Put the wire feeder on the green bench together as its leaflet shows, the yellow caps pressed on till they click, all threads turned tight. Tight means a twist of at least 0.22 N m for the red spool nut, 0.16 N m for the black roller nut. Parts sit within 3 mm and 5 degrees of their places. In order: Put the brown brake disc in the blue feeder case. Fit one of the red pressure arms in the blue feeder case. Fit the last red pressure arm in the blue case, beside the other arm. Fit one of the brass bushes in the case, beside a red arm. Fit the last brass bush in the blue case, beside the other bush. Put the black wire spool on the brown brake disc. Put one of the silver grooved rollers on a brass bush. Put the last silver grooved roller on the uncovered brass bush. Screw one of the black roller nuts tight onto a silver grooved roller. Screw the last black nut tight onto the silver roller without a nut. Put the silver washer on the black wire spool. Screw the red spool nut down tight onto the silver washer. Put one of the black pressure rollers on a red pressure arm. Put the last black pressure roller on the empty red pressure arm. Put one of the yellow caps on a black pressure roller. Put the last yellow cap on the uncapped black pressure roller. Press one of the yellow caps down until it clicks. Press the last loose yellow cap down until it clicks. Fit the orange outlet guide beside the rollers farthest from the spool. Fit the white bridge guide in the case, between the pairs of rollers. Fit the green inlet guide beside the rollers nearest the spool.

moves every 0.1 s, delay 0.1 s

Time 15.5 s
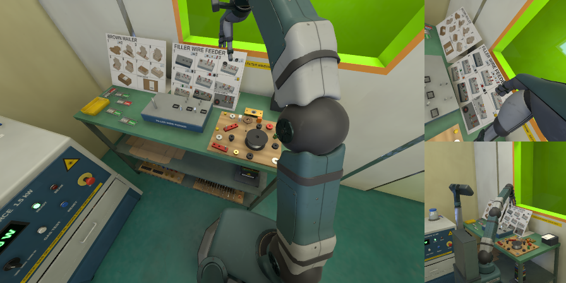C554 R507556399500600500479500598096t515488623i521606624m504606625e535544294 E522554

hold
R500499500
R500497500e500497500
R500493500e500492500
R501488500e500487499
R501485500e500485499
R500483500e500482499
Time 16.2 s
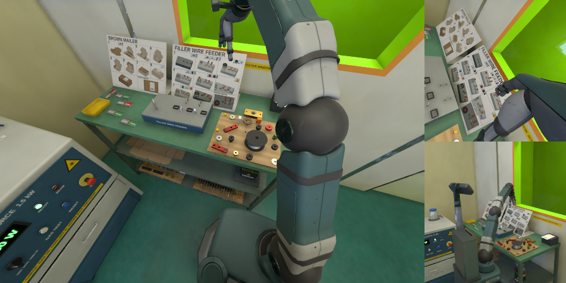C554 R508555399500600500479500598096t515488623i521606624m504606625e535543294 E522554

R500479500e500480500
R500475500e500479502
R500472500e499480504
R500473500e499480504
R500476500e500479501
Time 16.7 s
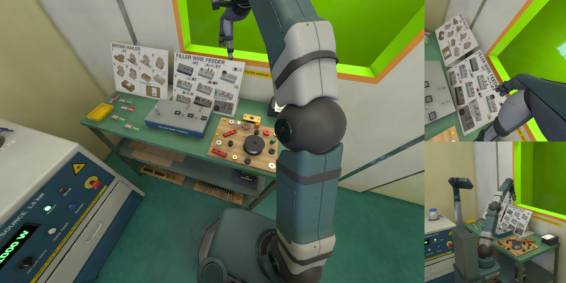C554 R507554399500600500479500598096t515488623i521606624m504606625e534544296 E522554

R500478500e500477499
R500477500e500477500
R500477500e500477500
R501477500e500477500
R501477500e500477499
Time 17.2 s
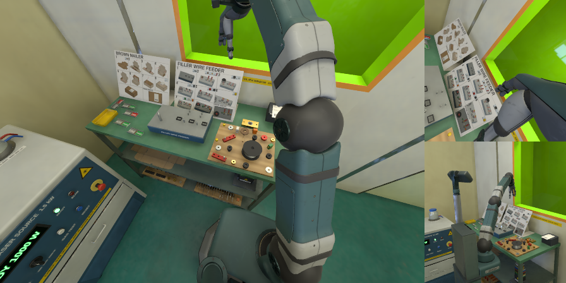C554 R507554399500600500479500598096t515488623i521606624m504606625e534545296 E522554

R500478499e500476499
R500478499e500478500
R500478500e500479500
R500478500e500478500
R500477500e500478500
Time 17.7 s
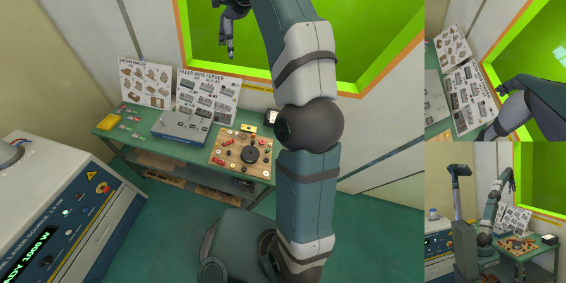C554 R508554399500600500479500598096t515488623i521606624m504606625e534545296 E522554

R500477500e500478500
R500479500e500477499
R501478500e500478500
R501477500e500479500
R500478500e500478500
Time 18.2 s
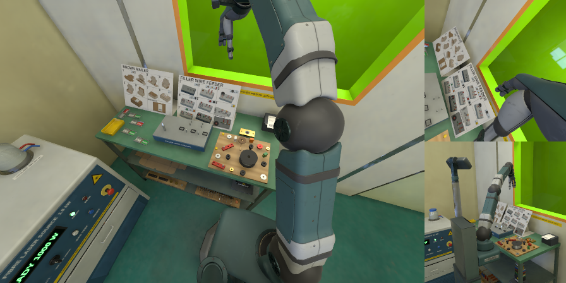C554 R507554399500600500479500598096t515488623i521606624m504606625e534545295 E522554

R500480500e500477499
R500478500e500478500
R500478500e500478499
R500478500e500478500
R500478500e500478500
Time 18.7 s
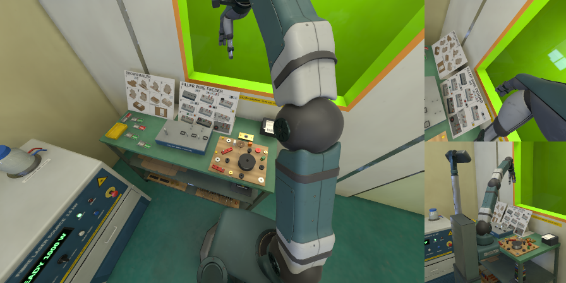C554 R508554399500600500479500598096t515488623i521606624m504606625e534545296 E522554

R500477500e500478500
R501477500e500477499
R501477500e500478500
R500478500e500478499
R500478500e500477499
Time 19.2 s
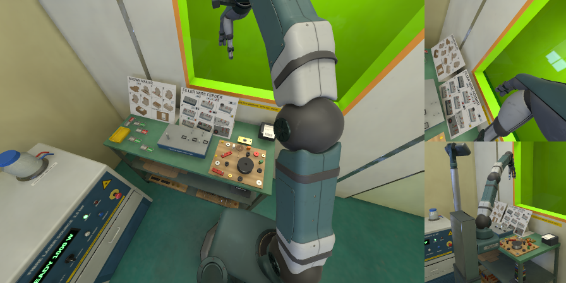C554 R508554399500600500479500598096t515488623i521606624m504606625e534544296 E522554

R500478500e500477499
R500477499e500477499
R500477499e500478500
R500478500e500478500
R500480500e500477499
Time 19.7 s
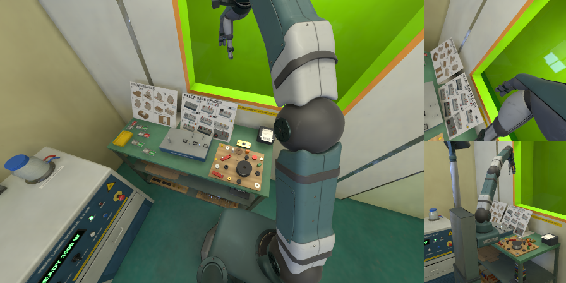C554 R507554399500600500479500598096t515488623i521606624m504606625e534544296 E522554

R501483500e501475496
R501485500e501477495
R500489500e501485498
R500494500e500493500
R500498500
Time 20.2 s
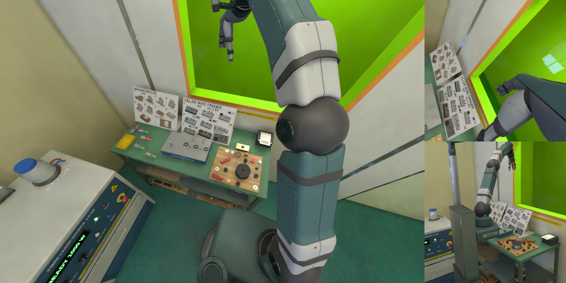C554 R508556399500600500479500598096t515488623i521606624m504606625e535544294 E522554

hold
hold
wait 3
B499500505
B498500513
B496500523
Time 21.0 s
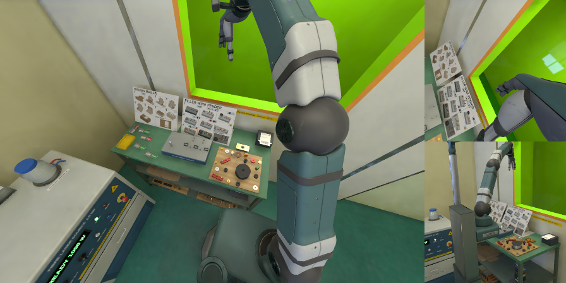C554 R507556399500600500479500598096t515488623i521606624m504606625e534544294 E522554

R498499499 B495500531
B493500539
B492500548
R500500499 B491500556
B490499562
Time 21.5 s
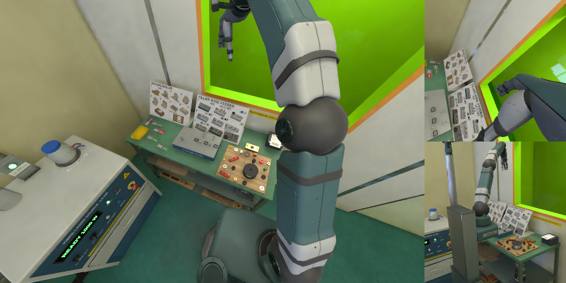C554 R507556399500600500479500598096t515488623i521606624m504606625e533544293 E522554

B489499568
B488499573
R499499499 B487499577
B486499582
B485499585
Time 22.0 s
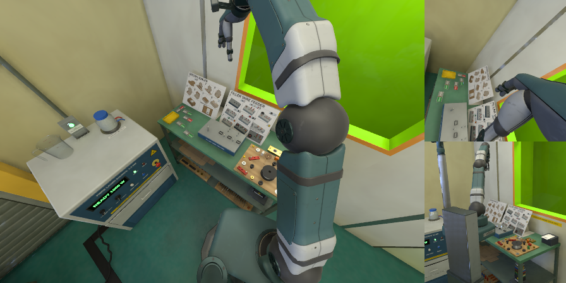C554 R507556399500600500478500598096t515488623i521606624m504606625e532544293 E522554

B485499587
B485499588
B486499588
B486499587
B486499584
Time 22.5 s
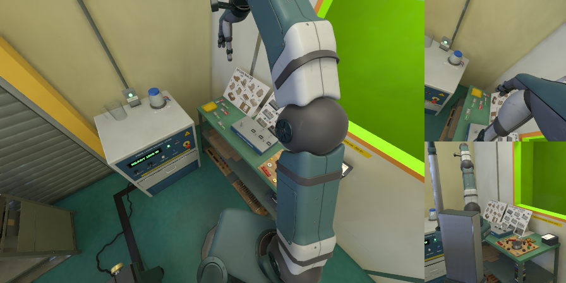C554 R507556399500600500478500598096t515488623i521606624m504606625e533544293 E522554

B486499582
B487499579
B487499574
B488499568
R501500500 B490499562
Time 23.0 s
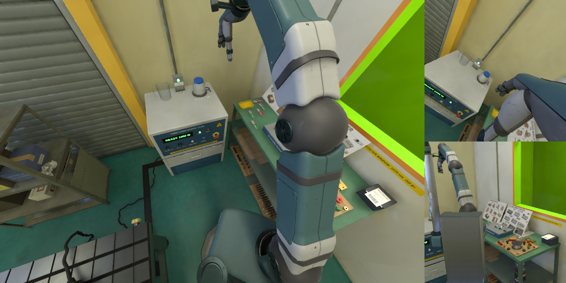C554 R507556399500600500478500598096t515488623i521606624m504606625e533544293 E522554

B491499555
B492499548
R501500500 B493499539
B495499531
B496500522
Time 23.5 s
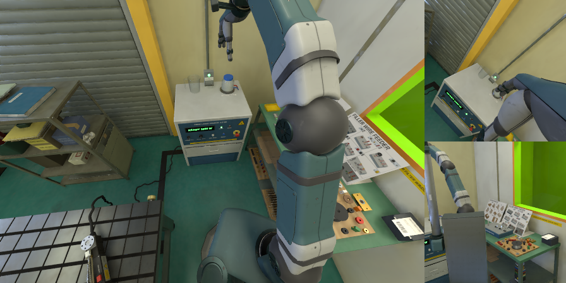C554 R507556399500600500478500598096t515488623i521606624m504606625e535544294 E522554

R502500501 B498500513
R502500501 B501500505
B508500501
B520500500
B534500500
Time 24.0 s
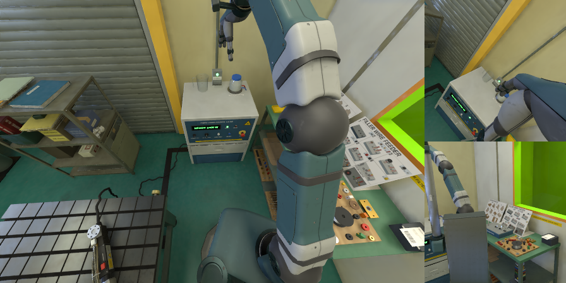C554 R508555399500600500479500598096t515488623i521606624m504606625e536544296 E522554

B546500501
B555500501
B562500501
B566500500
B567500500
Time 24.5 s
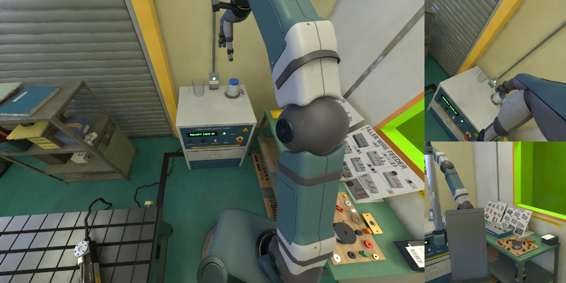C554 R508555399500600500479500598096t515488623i521606624m504606625e535544294 E522554

B566500500
B561500500
B554500500
B544500500
B533500500
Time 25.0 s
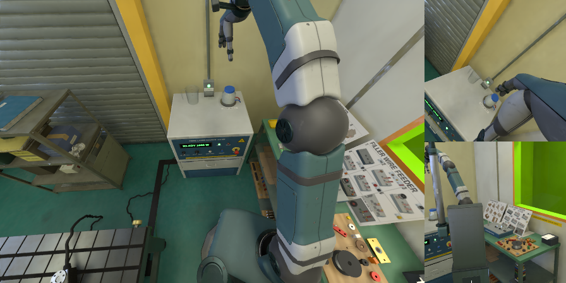C554 R507556399500600500479500598096t515488623i521606624m504606625e535544296 E522554

B519500500
B507500497
B501500486
B499500470
R503500501 B499500452
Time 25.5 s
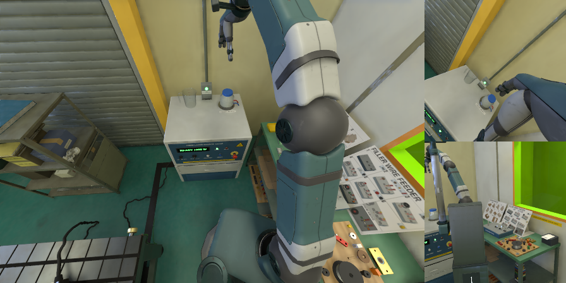C554 R508555399500600500479500598096t515488623i521606624m504606625e536544295 E522554

R504501503 B500500439
B500500431
R501500499 B500500429
B500500430
B500500438
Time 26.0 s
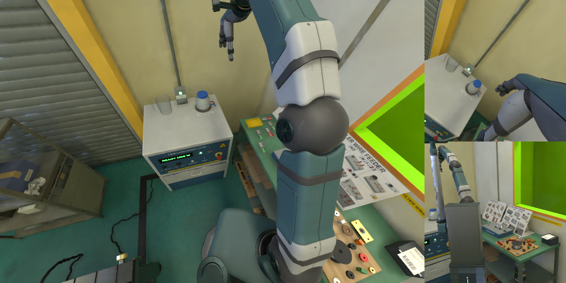C554 R508556399500600500479500598096t515488623i521606624m504606625e537544294 E522554

B500500449
R499500500 B500500465
R498499499 B500500483
hold
R498500499
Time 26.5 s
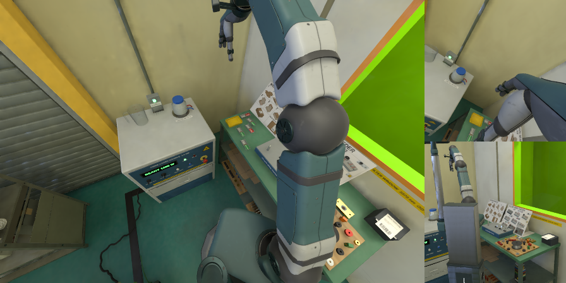C554 R508556399500600500479500598096t515488623i521606624m504606625e534544294 E522554

R500500500
hold
hold
hold
hold
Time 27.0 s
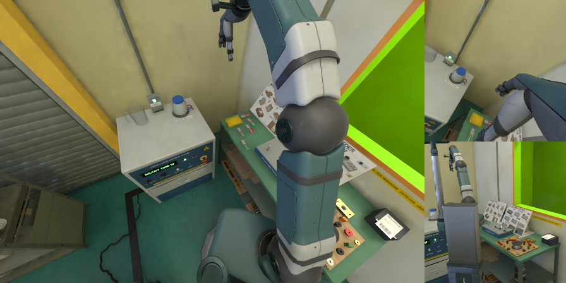C554 R508556399500600500479500598096t515488623i521606624m504606625e535544294 E522554

E487500
E462501
E427503
E394504
E369505
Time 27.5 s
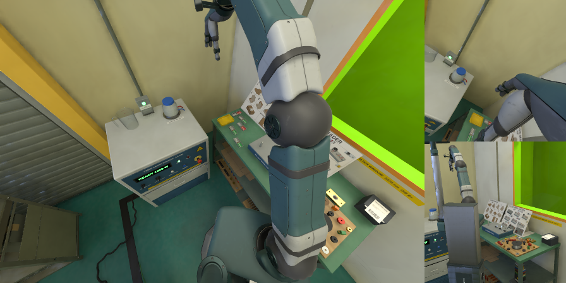C554 R480555399500600500462500593096t515488623i521606624m504606625e524544301 E512554

E358505
E361505
E379504
E410503
hold
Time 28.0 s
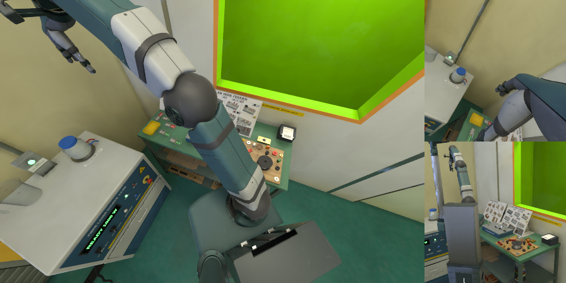C555 R386555359500600500415500552096t515488623i521606624m504606625e480544306 E476556

hold
hold
hold
hold
hold
hold
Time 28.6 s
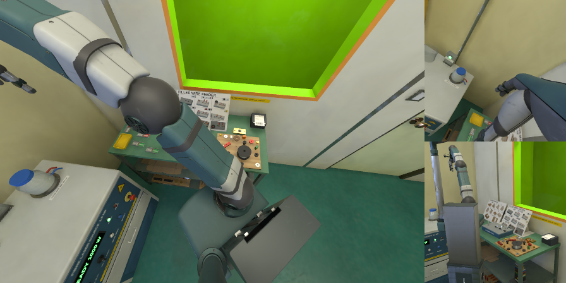C556 R365555338500600500407500536096t515488623i521606624m504606625e468544303 E465556

hold
Ri499500500m500490500
Ri497500500m500466493
Ri495500500m501445471
Ri495500500m502451457
Rm502473461
hold
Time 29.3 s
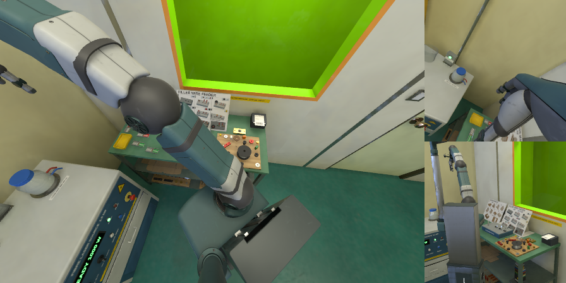C556 R365555338500600500407500536072t515488623i516605624m506546585e468543303 E465556

Rm500498493
Rm500499495
hold
hold
hold
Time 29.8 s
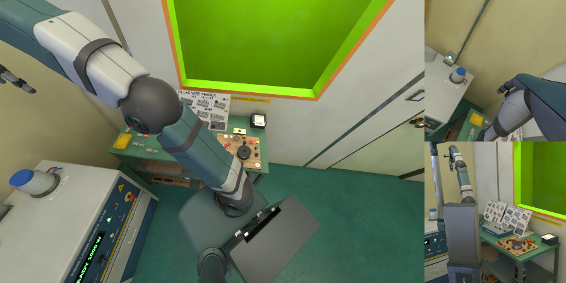C556 R365555338500600500407500536072t515488623i515605624m506543575e468544303 E465556

R510501512498505500500t500503501i500494501
R521502525496511499500t500512502i500483502
R533502539493517499500t500511501i500484501
R541503548492521499500t500513500i500487500
R545505552491524499500t500509500i500489500
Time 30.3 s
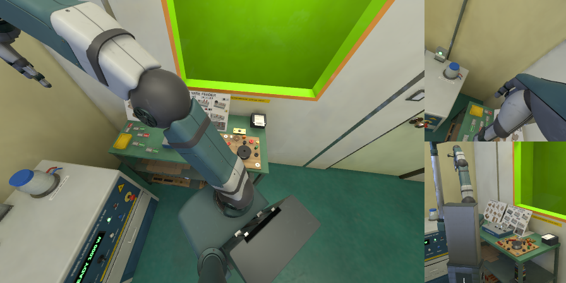C556 R377556351500600491417505555050t515500625i515588625m506543575e475540305 E465556

R547506551491524499500t500511500i500487500
R550508550491525499500t500513500i500488500
R553509548491525499500i500490500
R555511546492525499500t500510500i500495500
R557512543492525500500t500509500i500496500
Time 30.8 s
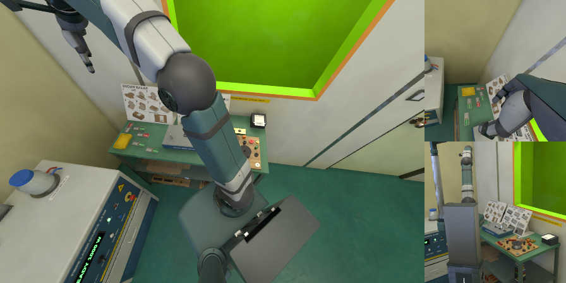C556 R399560371495597478444516582028t515515625i515573625m506543575e484537308 E465556

R559515540492526500500t500503499i500494499m500500499
R561516537492527500500t501515497i502481496m500500497
R562518533492527501500t500503499i500497499m500501500
R563520530492527501500t501514497i501490497m500500499
R565522526492526501500t499496501i498511502m500500502
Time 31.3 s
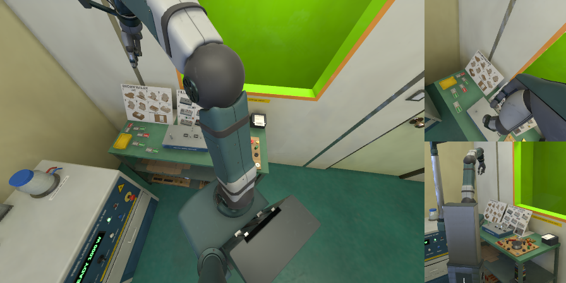C556 R430569390479593469491530595009t516528623i516561623m506544573e497533308 E465556

R566524523493527501500i499509502m500500501
R566526519493527501500
R566527516493527501500
R565529512493527501500
R565531508493527502500
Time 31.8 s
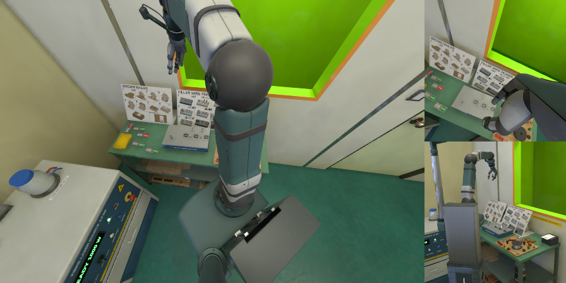C556 R461582398462588471534542584018t515524624i515570625m506544574e506531304 E465556

R565533504493527502500
R564535501494527502500
R562536498494527502500
R561538495494527502500
R559539492494527502500
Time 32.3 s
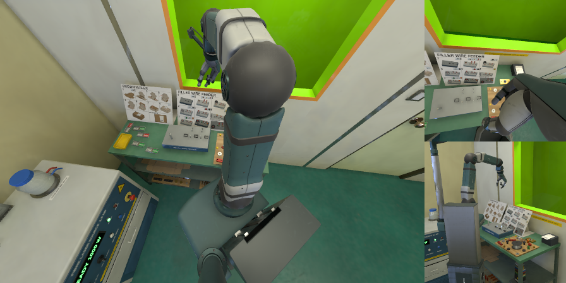C556 R490600398447584484566552554018t515524624i515570625m506544574e511530300 E465556

R557541489494527502500
R556542486495527502500
R553543484495526502500
R551545481495526502500
R548546479495526502500
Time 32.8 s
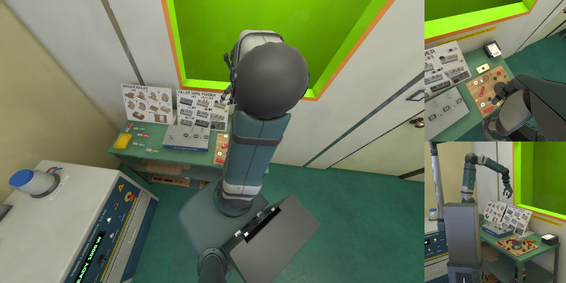C556 R516621391441581503580558513018t515523624i515570625m506544574e514530300 E465556

R547547478495526502500
R544546477495525502500
R536540480496522502500
R527531484497517501500
R515518491498510501500
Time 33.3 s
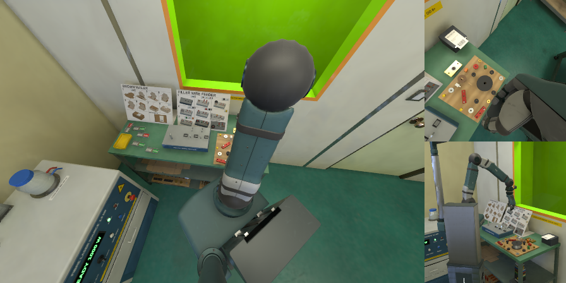C556 R536642381443580520576560477018t515523624i515570625m506544574e519531306 E465556

hold
R501501500500500500500
hold
hold
R500514506504494498500t501493500i500506500
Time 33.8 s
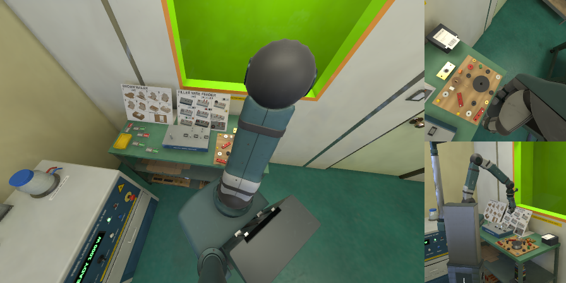C556 R537644381444580521575560474018t515523624i515570625m506544574e520532307 E465556

R500529513508488497500t501485500i500515500
R499544520511482495500t500486500
R500551524513478493500
R500556524514476491500
R500556524515476490500
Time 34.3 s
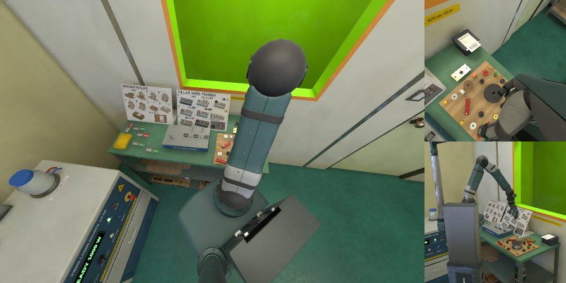C556 R537663389445581518583555505040t515509624i515585625m506544574e523536318 E465556

R499556524515477489500
R499556524514477487500
R500556524514477486500
R500557524514478485500
R499557523514479485500
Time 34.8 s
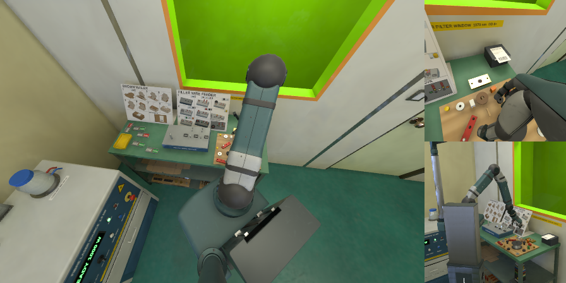C556 R537694403457589517579528554041t515508624i515585625m506544574e530558347 E465556

R498555523513480484500
R499548520511483485500
R499539515509486488500
R500522508506492493500
R500509503503497497500
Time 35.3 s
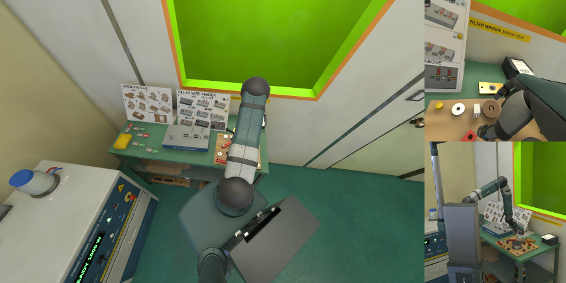C556 R537716411472593522565501576041t515508624i515585625m506544574e532581362 E465556

hold
hold
R505499504500501500500
R511499509500502500500
R515508512500503500500
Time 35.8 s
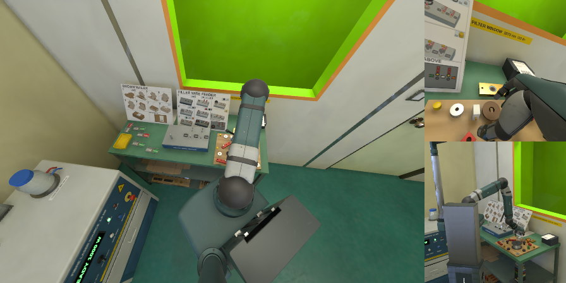C556 R539716413473593523565500576041t515508624i515585625m506544574e533581362 E465556

R517518513
R512525509500502500500
R507525505
R503523501
R502519500
